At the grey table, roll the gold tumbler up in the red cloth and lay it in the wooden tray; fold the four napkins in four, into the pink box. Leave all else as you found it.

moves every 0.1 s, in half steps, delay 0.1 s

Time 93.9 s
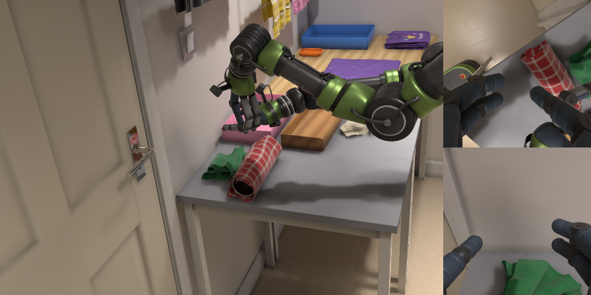C528 R485661602411525537536490593074t500453645i512545647m488545647e626630585 L494647562501600500454501589027t500523645i512478647m488478647e573623509

hold
hold
R506496500497502500500t500492500i500508500m500508500
R508498500492504500500t500484500i500517500m500517500
R510498501484506499500t500484500i500517500m500517500
R514498502480508498500t500489500
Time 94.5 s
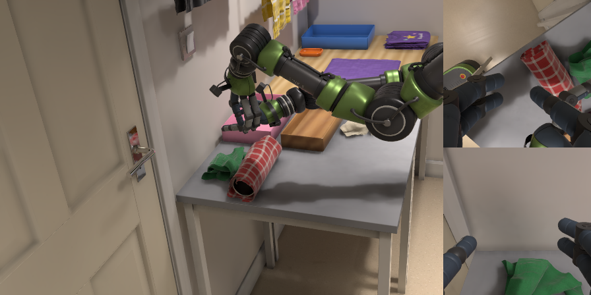C528 R486660602411526538537492592095t500443645i512555647m488555647e627630585 L493647562501600500454501589027t500523645i512478647m488478647e573623509

R517498502473510497500
R520500502470512497500
R520500502467514497500
R520502505466514496500
R520504505464514497500
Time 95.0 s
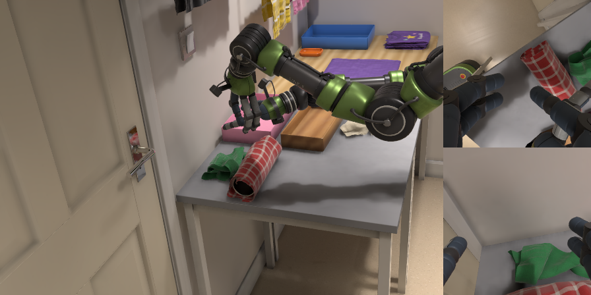C528 R489661602415537539545511589110t500436645i512563647m488563647e629632584 L493647562501600500454501589027t500523645i512478647m488478647e573623509

R520504505464514497500
R520504502466514496500
R520504502466512496500
R518506501466512496500
R517508502466514496500
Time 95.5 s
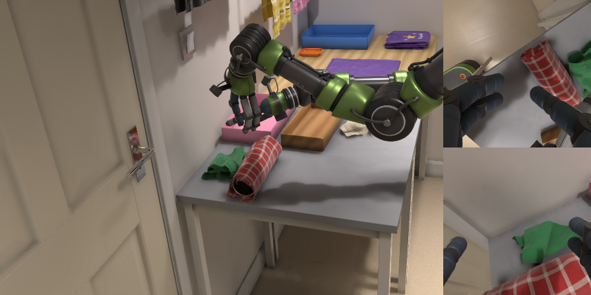C528 R493663603421550535554532578110t500436645i512563647m488563647e632634584 L493647562501600500454501589027t500523645i512478647m488478647e573623509

R517508502466514496500
R517510502466514496500
R518510501466514496500
R517510499466514496500
R517512499466512496500
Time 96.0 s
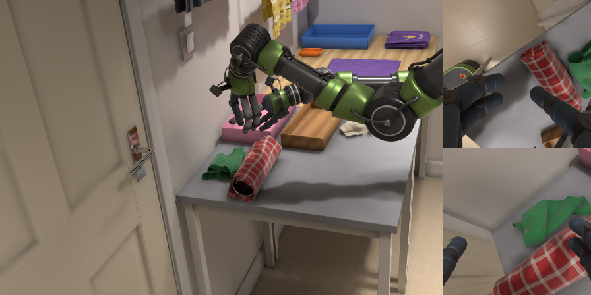C528 R496666603426561529563548561110t500436645i512563647m488563647e634635585 L493647562501600500454501589027t500523645i512478647m488478647e573623509

R516512501466512496500
R516512501466512496500
R515512498466514496500
R514512496464512495500
R513514495466512493500
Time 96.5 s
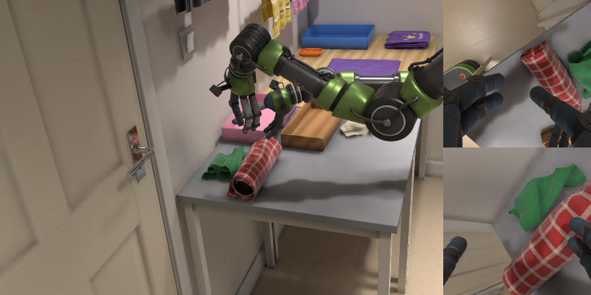C528 R499669603431570518570559539110t500436645i512563647m488563647e636636585 L493647562501600500454501589027t500523645i512478647m488478647e573623509

R513514495466512493500
R513516495466514496500
R515516495466514496500
R515516495464514497500
R515516495466514499500
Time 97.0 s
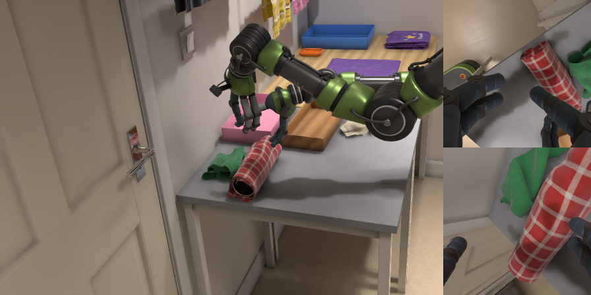C528 R502673602435576505575564516110t500436645i512563647m488563647e637636585 L493647562501600500454501589027t500523645i512478647m488478647e573623509

R513518495466514499500
R513520495467514497500
R513522495466514496500
R513524495466514496500
R511526494466514496500
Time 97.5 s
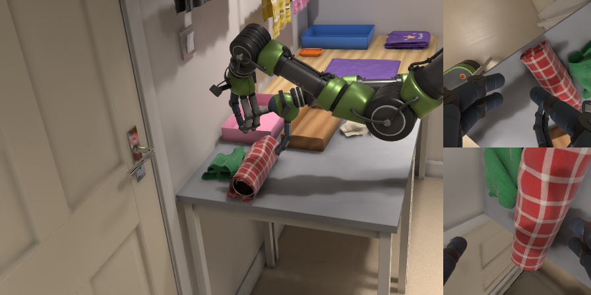C528 R504678601436577492577563490110t500436645i512563647m488563647e638637586 L493647562501600500454501589027t500523645i512478647m488478647e573623509

R508532494466512496500
R504538496467510492500
R494542497474508487500
R483546498482504484500
R472546499488502481500
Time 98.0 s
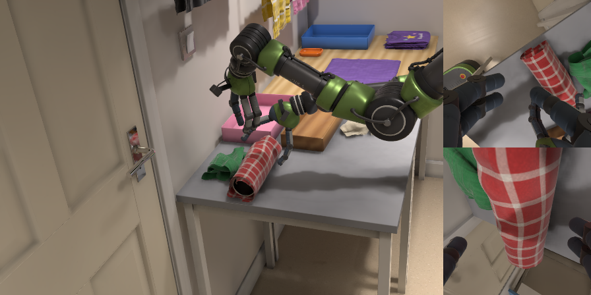C528 R505687599440577478579553470110t500436645i512563647m488563647e636636587 L494646562501600500454501589027t500523645i512478647m488478647e573623509

R470546497492500479500
R473540497493500478500
R479534497493500480500
R484524497495500485500
R491516498497500489500
